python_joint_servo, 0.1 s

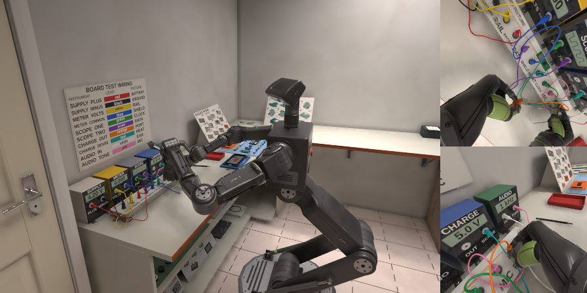R joints 82 4 -93 77 28 -96 161, 630 3 59, 67 24 -70, 32 -95 -1, 0, tips 15 37 124, 17 57 125, 7 45 63, -10 43 56, -22 42 50. L joints 63 46 -43 97 82 -92 131, 531 174 121, 15 -86 -48, -18 -50 85, 1, tips 16 -36 124, 16 -58 125, 7 -45 63, -10 -43 56, -22 -42 51. Torso joints 287. Base. Camera -131 1230 665, 35 -88 -32, -93 -37 -2
right.servo_j([1.425, 0.074, -1.629, 1.350, 0.496, -1.673, 2.810])
right.gripper.move(0.000)
right.move_thumb(0.015, 0.037, 0.124)
right.move_index(0.017, 0.057, 0.125)
right.move_middle(0.007, 0.045, 0.063)
right.move_ring(-0.010, 0.043, 0.056)
right.move_little(-0.022, 0.042, 0.050)
left.servo_j([1.099, 0.802, -0.759, 1.686, 1.428, -1.608, 2.280])
left.gripper.move(0.001)
left.move_thumb(0.016, -0.036, 0.124)
left.move_index(0.016, -0.058, 0.125)
left.move_middle(0.007, -0.045, 0.063)
left.move_ring(-0.010, -0.043, 0.056)
left.move_little(-0.022, -0.042, 0.051)
torso.move(0.287)
base.move(0.000, 0.000, 0.000)

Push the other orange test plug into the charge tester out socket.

right.servo_j([1.414, 0.062, -1.634, 1.332, 0.495, -1.663, 2.811])
right.move_thumb(0.020, 0.073, 0.104)
right.move_index(0.023, 0.022, 0.104)
right.move_middle(0.007, 0.045, 0.062)
left.servo_j([1.099, 0.801, -0.759, 1.683, 1.428, -1.609, 2.278])
left.gripper.move(0.000)
left.move_thumb(0.016, -0.044, 0.122)
left.move_index(0.017, -0.050, 0.122)
left.move_middle(0.007, -0.045, 0.064)
left.move_ring(-0.010, -0.042, 0.057)
left.move_little(-0.021, -0.042, 0.051)
